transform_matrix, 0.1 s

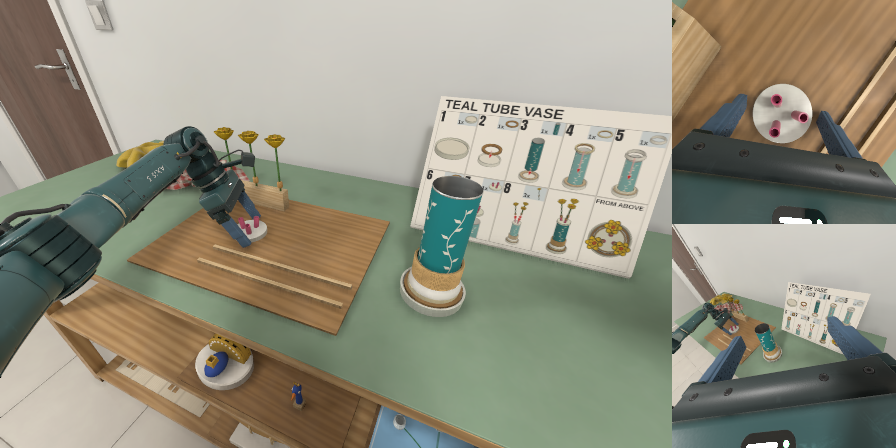R 341 -310 456, 83 48 -29, 51 -86 5, 110. L 614 350 22, 12 -41 -90, -97 -26 -1, 94. Base. Head 14 34. Camera 115 22 417, 80 20 -56, 25 -97 0
right matrix: 0.227 0.514 0.827 0.341 0.187 -0.857 0.481 -0.310 0.956 0.045 -0.291 0.456; gripper: 0.110
left matrix: 0.228 -0.967 0.116 0.614 -0.874 -0.256 -0.412 0.350 0.428 -0.008 -0.904 0.022; gripper: 0.094
base: 0.000 0.000 0.000
head: 0.251 0.600

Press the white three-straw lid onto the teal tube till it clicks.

right matrix: 0.227 0.514 0.827 0.342 0.187 -0.857 0.481 -0.310 0.956 0.045 -0.290 0.456
left matrix: 0.229 -0.966 0.116 0.614 -0.874 -0.257 -0.412 0.350 0.428 -0.007 -0.904 0.021; gripper: 0.067
